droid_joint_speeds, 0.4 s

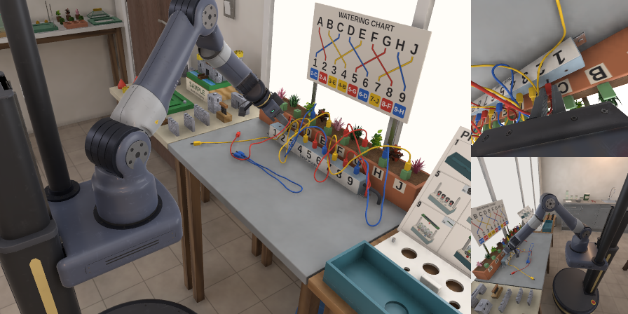R joints -22 54 77 -64 31 94, 678 140 904, 64 -24 -73, 35 94 0, 12. Torso joints 518. Base. Camera -159 -787 1532, 48 70 -53, 83 -55 1

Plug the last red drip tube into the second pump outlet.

[0.01, 0.08, 0.01, -0.17, -0.06, 0.17, 1.00, -0.001, 0.000, 0.000, 0.000]
